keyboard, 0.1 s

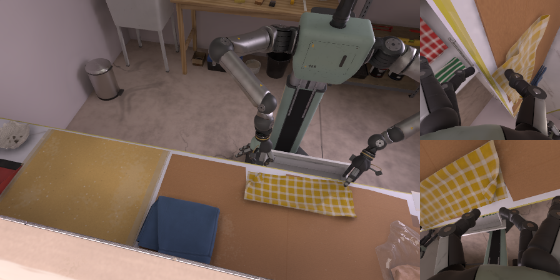R 230 990 639, 7 99 -15, -88 13 46, 34, tips 0 -27 145, 23 103 129, 0 25 146, -23 102 130. L 669 1130 608, -47 71 -52, -48 -70 -53, 55, tips 0 37 145, 23 -103 129, 0 -36 147, -23 -103 129. Base. Camera 1979, 0 79 61, 100 -1 0

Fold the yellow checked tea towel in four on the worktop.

R> x1 L> f1
